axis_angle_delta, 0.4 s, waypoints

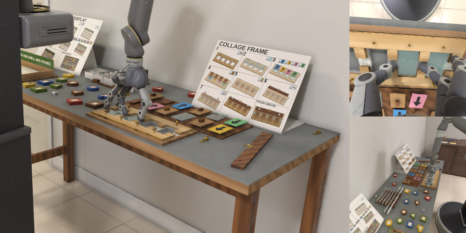R 456 -83 33, 0 0 -100, 18 98 0, 58, tips 0 -41 176, 30 110 168, 0 40 178, -30 110 168. Base. Camera -802 -980 539, 82 47 -32, 51 -86 6

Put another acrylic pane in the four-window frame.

position: 0.0 0.0 0.5; gripper: 5.9; thumb: 0.0 0.0 0.0; index: 0.0 1.3 -0.9; middle: 0.0 0.0 0.0; ring: 0.0 1.4 -1.0
